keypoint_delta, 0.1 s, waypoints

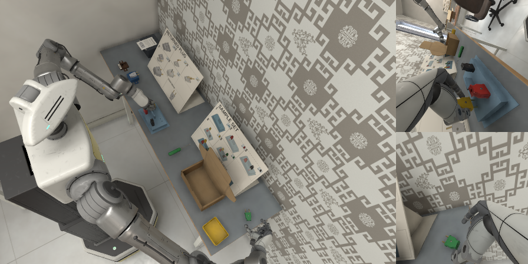R 390 1323 214, -26 65 71, 96 8 28, 46, tips 12 8 134, 17 93 135, 6 47 80, -11 43 71. L -155 1321 868, 51 78 35, -60 3 80, 14, tips 15 -28 134, 16 -68 135, 7 -49 68, -11 -47 60. Base. Camera 1386, 7 88 47, 100 -8 0

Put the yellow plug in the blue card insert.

R500500500500501499500500499t500500500i500500500m500500500r500500499 L504503499509499489492500510t502483495i503517494m500501501r500501500 B500500500
